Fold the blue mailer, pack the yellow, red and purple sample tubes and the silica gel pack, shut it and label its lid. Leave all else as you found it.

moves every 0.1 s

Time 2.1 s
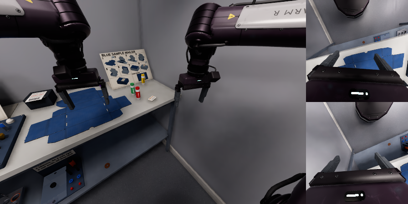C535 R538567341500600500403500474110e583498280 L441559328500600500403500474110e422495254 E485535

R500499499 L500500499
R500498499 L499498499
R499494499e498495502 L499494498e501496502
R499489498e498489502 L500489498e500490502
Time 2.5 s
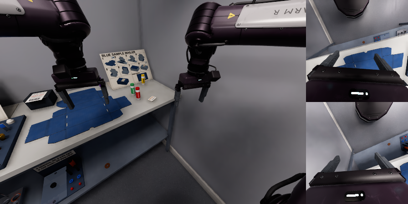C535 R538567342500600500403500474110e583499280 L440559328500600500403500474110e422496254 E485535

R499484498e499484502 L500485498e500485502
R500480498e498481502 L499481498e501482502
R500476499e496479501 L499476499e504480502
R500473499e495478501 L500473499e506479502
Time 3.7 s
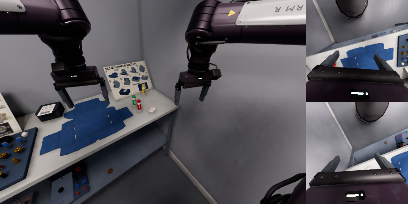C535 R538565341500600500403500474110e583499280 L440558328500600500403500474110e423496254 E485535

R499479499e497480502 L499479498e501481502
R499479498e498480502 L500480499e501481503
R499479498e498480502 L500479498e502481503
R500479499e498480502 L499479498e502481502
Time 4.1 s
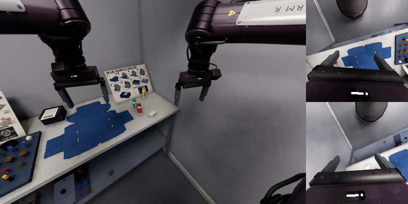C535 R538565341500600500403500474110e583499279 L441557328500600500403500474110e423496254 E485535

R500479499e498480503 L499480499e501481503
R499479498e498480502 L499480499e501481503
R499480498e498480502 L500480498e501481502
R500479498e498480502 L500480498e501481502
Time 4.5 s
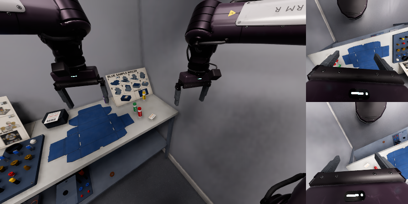C535 R538565341500600500403500474110e583499279 L441558328500600500403500474110e423496254 E485535

R500479499e498480503 L499480498e501481503
R499483499e499481504 L499483498e498482503
R499488499e500484504 L500488498e496485503
R499493498e499491503 L500493499e499492503
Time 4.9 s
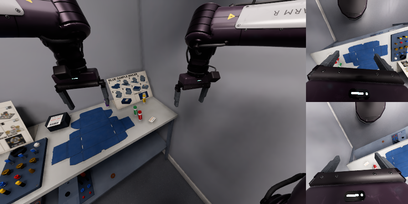C535 R538567342500600500403500474110e583499280 L441559328500600500403500474110e422496254 E485535

hold
hold
R500498499
hold
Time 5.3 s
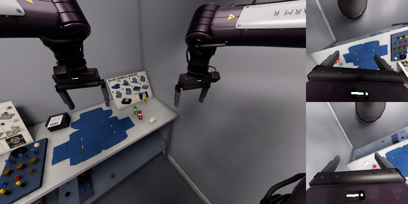C535 R538567341500600500403500474110e583498280 L441559328500600500403500474110e422495254 E485535

hold
B501501500
B505503501
B512506503
B520510506
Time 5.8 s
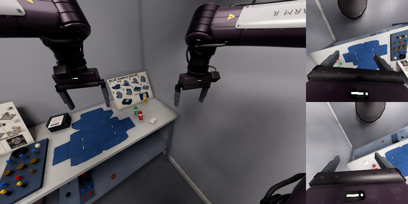C535 R538567342499600500403499474110e582498281 L440559328500600500403500474110e421495255 E485535

B527513508
B533516509
B537519510
B541521511
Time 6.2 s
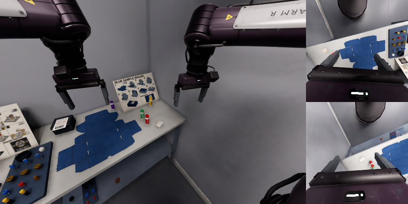C535 R538567342500600500403500474110e583498280 L440560329500600500403500474110e422495254 E485535

B544523512
B546524512
B546524513
B546524513
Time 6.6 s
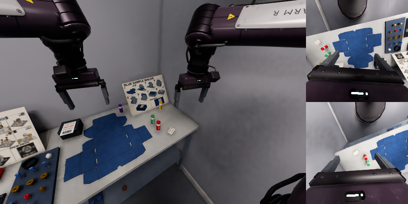C535 R538567342500600500403500474110e583498280 L440559328500600500403500474110e422495254 E485535

B545523512
B543522511
B539520511
B534517509
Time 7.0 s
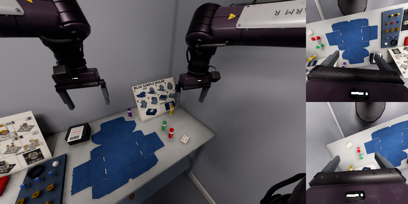C535 R539567341500600500403500474110e584498279 L441559328500600500403500474110e422495253 E485535

B528514508
B522511506
B516508504
B509505502
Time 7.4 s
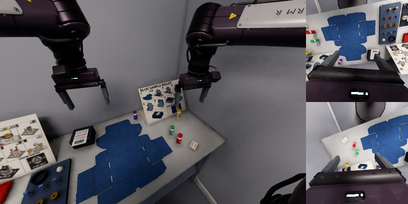C535 R539567341500600500403500474110e585498279 L441559327500600500403500474110e422495253 E485535

hold
hold
hold
hold
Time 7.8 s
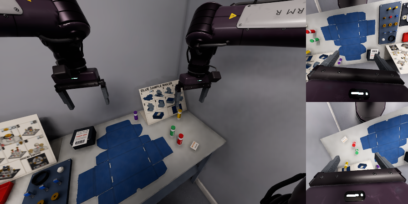C535 R538567341500600500403500474110e584498280 L441559328500600500403500474110e421495254 E485535

hold
hold
hold
hold
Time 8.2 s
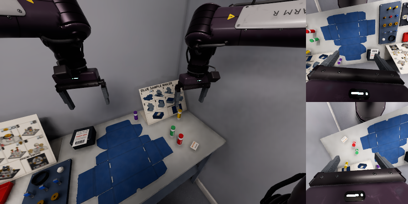C535 R538567341500600500403500474110e584498280 L441559328500600500403500474110e422495254 E485535

hold
hold
E506506
E526523
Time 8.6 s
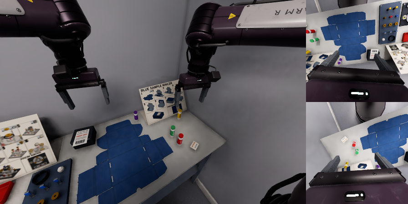C535 R539567341500600500403500475110e584498280 L441559328500600500403500475110e422495254 E485535

E549544
E560554
E550545
hold
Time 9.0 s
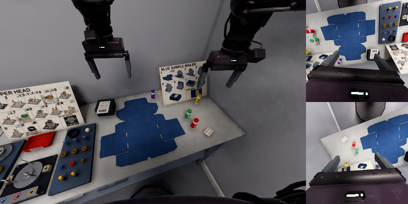C547 R562563332500600500400500496110e593494262 L464555340500600500400500496110e429491272 E497547

hold
hold
hold
hold
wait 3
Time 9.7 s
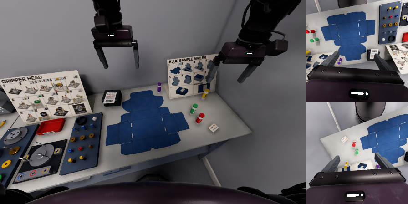C549 R567562329500600500400500500110e594493258 L469554342500600500400500500110e431490275 E500549

R502499499
R506499499501499500500
R510499498502499501500
R514499497503498501500
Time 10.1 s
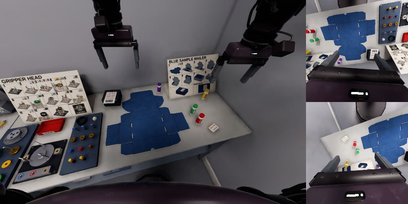C549 R570562329499600502400499499110e596494256 L469554342500600500400500500110e431490275 E500549

R519500497504497501500e509502488
R522501496504497501500e510503486
R523501495505497502500e513506485
R524504495505496502500e516509483
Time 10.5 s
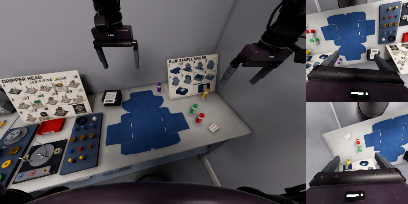C549 R580563328496600509400496494110e602496249 L469554342500600500400500500110e431490276 E500549

R525507495506494502500e517511483
R525509494506493503500e519515481
R522512493507492504500e520518480
R519516493507491504500e521521480
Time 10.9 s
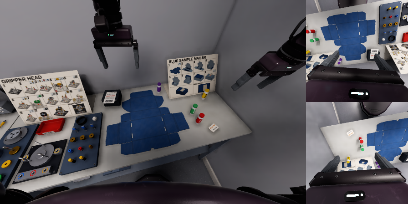C549 R591568326489598518402492482110e610503239 L469554342500600500400500500110e431491276 E500549

R514520493508490504500e521525481
R507523495509489505500e521529483
R500525497509488506500e520532486
R494526499509488507500e519535490
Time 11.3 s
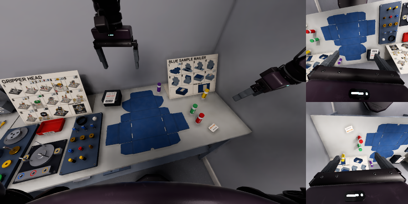C549 R594579325476593527408487463110e620516231 L469554342500600500400500500110e431491276 E500549

R488525501508491509500
R483524502506496510500
R480523503503501512500e512539503
R477521504499504514500e511540508
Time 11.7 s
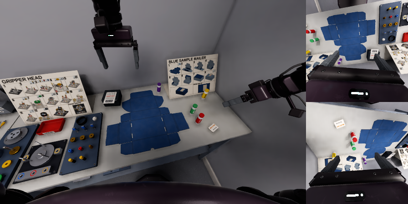C549 R586590327459585533413474458110e626533229 L469554342500600500400500500110e431491276 E500549

R473520505496506515500e509539513
R469518506493507515500e507535518
R463516506492505514500e504532524
R458516506491504513500e501532527
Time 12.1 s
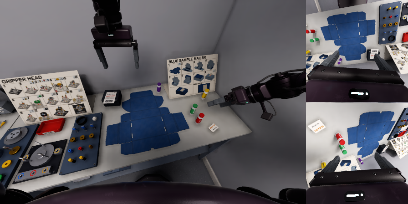C549 R571598330444578528418451470110e629548236 L468554342500600500400500500110e431491276 E500549

R454513505491502511500e498528532 Le503501503
R453511503491500508500e497521534
R450508503491498506500e494515540
R451509500490497503500e490510540
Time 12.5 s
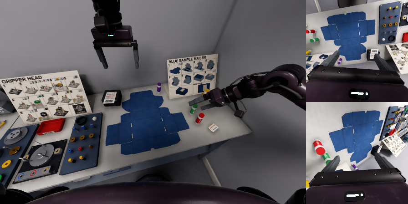C549 R550603332435574516425438477110e628558250 L469554342500600500400500500110e430491276 E500549

R454507498491498500500e489504540
R458507496492497497500e487497539
R463507495492497495500e485491539
R468507495493498493500e483488536
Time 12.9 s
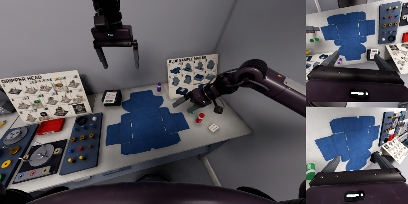C549 R533607331438579504422440482110e622557266 L469554342500600500400500500110e431491276 E500549

R474508494495498491500e483483532
R481508494496499489500e482477528
R487508496496500488500e480476527
R493508498497501487500e480476524
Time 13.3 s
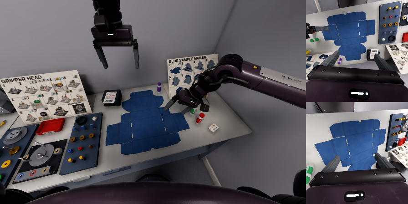C549 R526611329453588497413453485110e615548279 L469554342500600500400500500110e431491275 E500549

R498507500499502487500e481475519
R503506501500502487500e481473515
R507504502501503486500e482472512
R511503504502504486500e481473510
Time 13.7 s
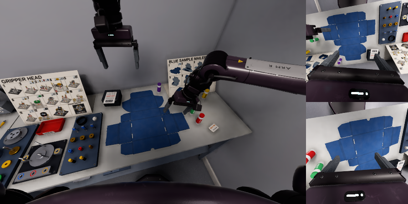C549 R528614330472596499405472489110e607536285 L469554342500600500400500500110e431491275 E500549

R513501505502504488500e482475507
R514499506503504489500e484478505
R514499506503505489500e485480504
R514498506503505490500e485482503
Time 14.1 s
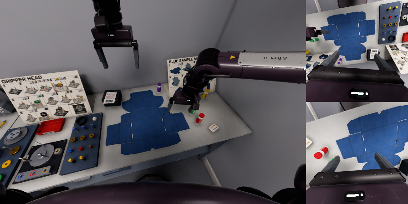C549 R535614334489599504401489496110e601525287 L469554342500600500400500500110e431491276 E500549

R514497506503504492500e488484501
R512496505502503493500e490487501
R509496504502502495500e491490501
R507497502502502496500e493493501
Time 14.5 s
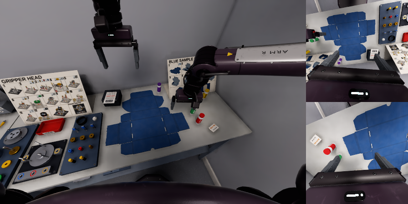C549 R540613336498600508400498500110e597519287 L469554342500600500400500500110e431491275 E500549

R504498501e495496501
hold
R500499499
hold
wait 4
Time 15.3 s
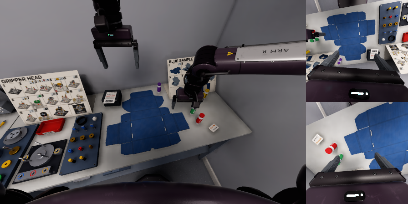C549 R541613337499600508400499501110e596518286 L469554342500600500400500500110e431491275 E500549

R499499497
hold
hold
R498502501501499501460 L499504497499500500500
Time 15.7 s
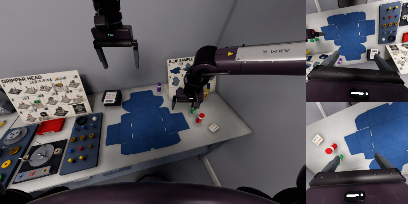C549 R541613336499600509400499500110e596518286 L469554342500600500400500500110e431491276 E500549

R492516511502494509460e512525506 L497522489496502501500e498500500
R486532521503488516460e522546507 L494542480492503502460e492502501
R485539525504488515500e512543510 L494551476491503502460e484510509
R485540527503490510460e495530515 L494553475493503501460e478516514
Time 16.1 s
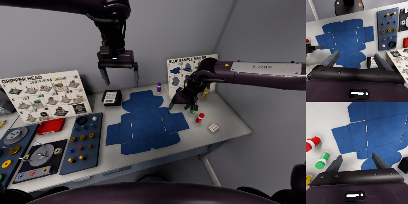C549 R535626346479597511403481485086e601532289 L467573334497599489400497505110e426492277 E500549

R483539527500493503460e476521525 L492552475495502499500e473519514
R481538525497495496471e457517533 L491551474496501498500
R482537525493497490500 L491550474498500497460e468530516
R484534523491499488500 L492551475500499496467e465536516
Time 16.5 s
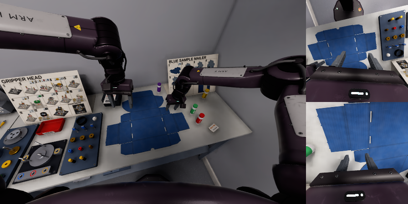C549 R528644357486599501403487480050e585540302 L464596323500599484400501506070e413503282 E500549

R489520513494500492500 L493551476501497496500e465540513
R496506503 L494551475502496496500e467543510
L496550474504494497500e470544507
R502498498501500500500 L497549474505493497500e472545503
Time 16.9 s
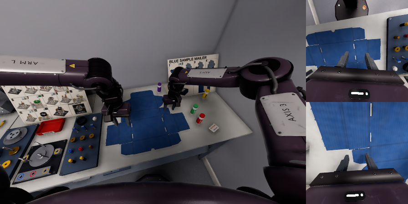C549 R527647359491600498402491480050e574543306 L461620312506599488400506499050e398521286 E500549

L495550475505491497500e476544500
L494549477506490498500e477551498
L496539482505492499500e479559496
L497528486504494500500e482563492
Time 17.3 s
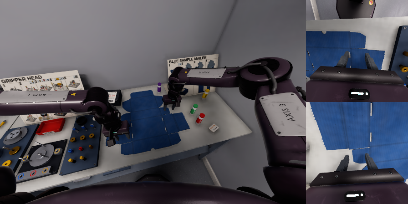C549 R526647360491600498402491480050e574543307 L459639304510599497401509486050e388544285 E500549

R501499498 L498523488504494500500e487559487
L498522489504494500500e491552484
L498515492e496532489
L499507495501498501500e499514496
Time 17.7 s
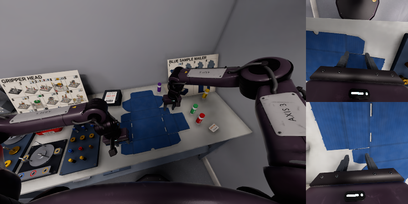C549 R526647360491600498402491480050e574543307 L458647301510600502402510480050e383565279 E500549

hold
L501500498500500500500
hold
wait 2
R501499499
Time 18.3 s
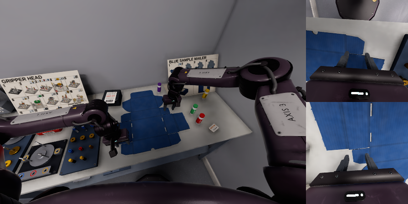C549 R526647360491600498402491480050e574543307 L458647300509600502403509480050e383566279 E500549

R502499499
R503499499
hold
hold
hold
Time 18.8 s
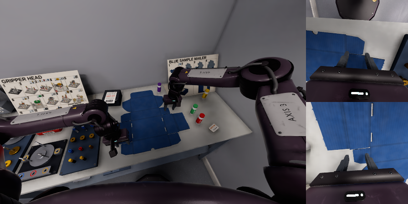C549 R527647360491600498402491480050e574543307 L458647300509600502403509479050e383566279 E500549

R498512498 L501512500e502498504
R496523497500499501500 L500523501e503501504
R497521497 L500519501
R498511498 L501510500
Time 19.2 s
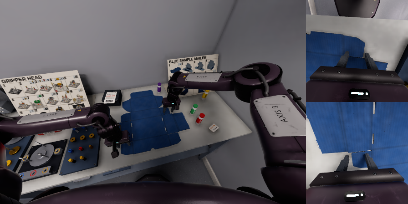C549 R526654359490600498403490479050e572548307 L458654301509600502403509479050e384566280 E500549

R499503494 L503504499
R500501491 L504501499
R501501488 L504501495
R503501486500501500500 L505501491500501499500
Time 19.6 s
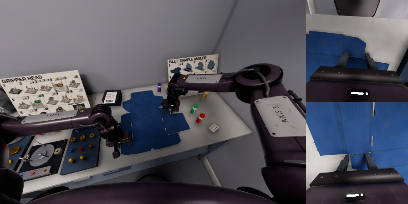C549 R525655357491600499403491479050e574548307 L458655301508600502402509480051e385567280 E500549

R506501484499502500500 L506501487
R508501483499502501500 L505501486500502499500
R509501482499503501500 L504501488500502499500
R510502482499504500500e516509495 L504501489499503499500
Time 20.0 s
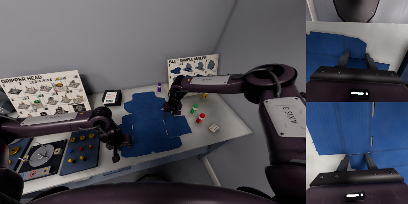C549 R527655351490600499402490482050e580547305 L459655297509600503402509483050e384568280 E500549

R511502483499505500500 L503501492499504499500
R512502483499505500500 L503501495499504499500
R514502483499506500500 L503501498499505499500
R515502483499508500500 L503501502499506500500
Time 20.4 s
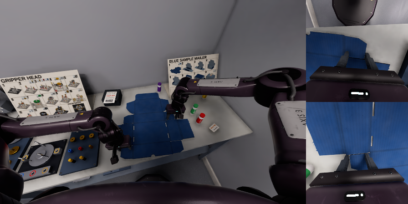C549 R532654346491600500401491489049e588548302 L460654296509600501401509490050e385567281 E500549

R516502485499509500500 L503501507500507500500
R516502487499509501500 L503501511501508499500
R511502492 L502501510e501496502
R505501496499502500500 L501500506501502499500
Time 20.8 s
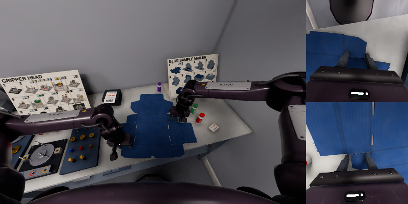C549 R537655342490599501401490499049e594549299 L460655299508600500400508499050e386567283 E500549

R504495499 L500494502
R504489504 L498487501500501499500
R500486521 L500485519497500500500
R497490538 L503488541494500500500e518485523
